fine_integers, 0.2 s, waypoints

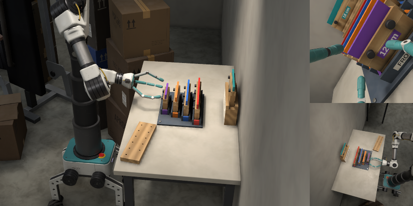R 452 -92 106, 99 1 -16, -16 0 -99, 78, tips 0 -41 199, 47 27 201, -35 20 200. Base. Camera 673 -2068 1381, -10 82 -57, 99 13 0
45229,-9204,10563,-13350,13211,-11253,7767,0,-4115,19944,4729,2737,20150,-3460,1989,19974,0,0,0

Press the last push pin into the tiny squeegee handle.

41644,-11792,12731,-14719,14538,-10228,7247,0,-4189,19945,3733,2183,19952,-3546,2049,19975,16,-15,-1
